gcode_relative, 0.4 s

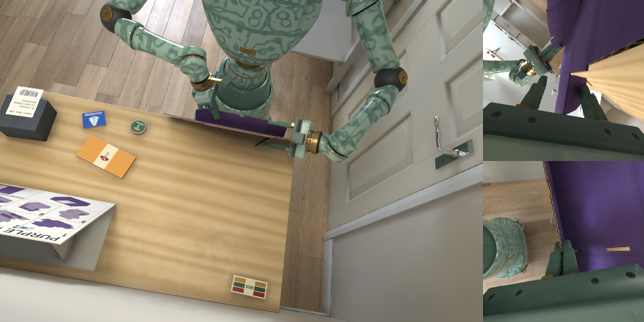R 388 -49 20, 24 45 -86, 95 4 30, 3. L 462 133 117, -14 -91 -38, 89 5 -45, 56. Base. Camera 933 38 948, -40 3 -92, -21 97 13

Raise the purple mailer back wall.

T1 G91 G1 X0.0 Y0.0 Z0.0 A0.0 B0.0 C0.0 S0.0
T2 G91 G1 X0.8 Y-0.6 Z0.7 A0.0 B0.0 C0.1 S0.0
